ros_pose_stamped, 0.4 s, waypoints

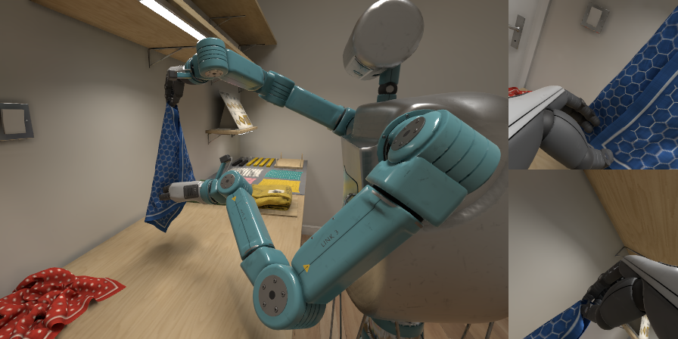R 638 -77 1248, 48 -37 -79, 63 -49 61, 0, tips 15 42 123, 21 56 125, 4 55 124. L 610 -38 985, 57 -74 -37, -80 -60 -4, 38, tips 15 -20 124, 21 -73 125, 4 -73 125. Base. Camera 251 617 1220, 19 -96 -22, -98 -20 1
right_pose: {position: {x: 0.6385, y: -0.0770, z: 1.2477}, orientation: {x: 0.850, y: 0.416, z: 0.143, w: 0.289}}
right_gripper: {position: 0.0000}
right_thumb: {thumb_x: 0.0152, thumb_y: 0.0418, thumb_z: 0.1229}
right_index: {index_x: 0.0207, index_y: 0.0555, index_z: 0.1251}
right_middle: {middle_x: 0.0041, middle_y: 0.0546, middle_z: 0.1241}
left_pose: {position: {x: 0.6102, y: -0.0375, z: 0.9851}, orientation: {x: 0.735, y: -0.381, z: 0.507, w: 0.237}}
left_gripper: {position: 0.0376}
left_thumb: {thumb_x: 0.0153, thumb_y: -0.0204, thumb_z: 0.1241}
left_index: {index_x: 0.0209, index_y: -0.0731, index_z: 0.1252}
left_middle: {middle_x: 0.0043, middle_y: -0.0730, middle_z: 0.1252}
base: {forward: 0.0000, left: 0.0000, turn_left: 0.000}

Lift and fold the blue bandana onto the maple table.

right_pose: {position: {x: 0.6384, y: -0.0769, z: 1.2477}, orientation: {x: 0.850, y: 0.416, z: 0.143, w: 0.289}}
right_thumb: {thumb_x: 0.0164, thumb_y: 0.0505, thumb_z: 0.1198}
right_index: {index_x: 0.0202, index_y: 0.0475, index_z: 0.1219}
right_middle: {middle_x: 0.0042, middle_y: 0.0537, middle_z: 0.1238}
left_pose: {position: {x: 0.6113, y: -0.0565, z: 0.9828}, orientation: {x: 0.735, y: -0.383, z: 0.504, w: 0.242}}
left_thumb: {thumb_x: 0.0154, thumb_y: -0.0203, thumb_z: 0.1241}
left_index: {index_x: 0.0209, index_y: -0.0733, index_z: 0.1252}
left_middle: {middle_x: 0.0043, middle_y: -0.0734, middle_z: 0.1259}
